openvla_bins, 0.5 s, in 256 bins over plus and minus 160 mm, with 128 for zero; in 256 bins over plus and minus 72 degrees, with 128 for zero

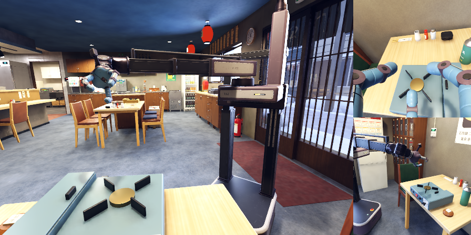R -238 -88 541, 33 57 -75, -76 63 15, 50, tips 0 -33 146, 29 17 146, -29 17 146. Camera 398, -2 -98 -20

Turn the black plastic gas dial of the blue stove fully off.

64 90 179 120 152 105 90 128 128 128 128 128 128 128 128 128
